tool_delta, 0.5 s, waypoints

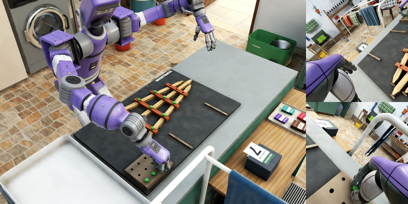R 25 955 722, 0 100 0, 89 0 -45, 11, tips 15 33 125, 24 59 126, 6 59 126, -10 40 66. L 252 778 1363, 0 100 0, -54 0 84, 96, tips 15 12 123, 21 -106 124, 4 -106 125, -13 -107 122. Base. Camera 1007, 0 65 76, 100 0 0

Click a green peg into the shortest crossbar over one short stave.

R500500501500500500489t502523492i499488496m499491496r500500497 L501499500 B500500500
